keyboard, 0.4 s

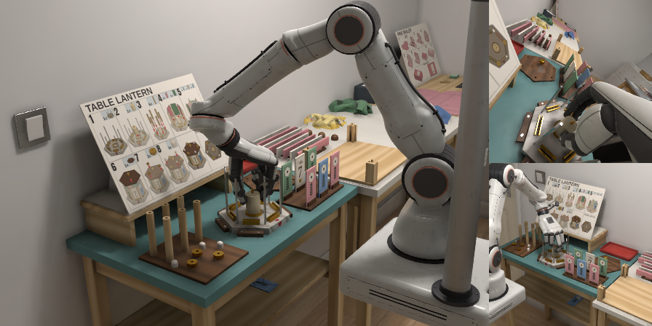R 1 643 1449, 1 100 3, 84 -2 54, 33, tips 22 38 176, 33 91 178, 9 92 178, -13 56 87, -28 55 79. Base. Camera 720, -1 35 94, 100 3 0

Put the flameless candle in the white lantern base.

> d3 w1 x15
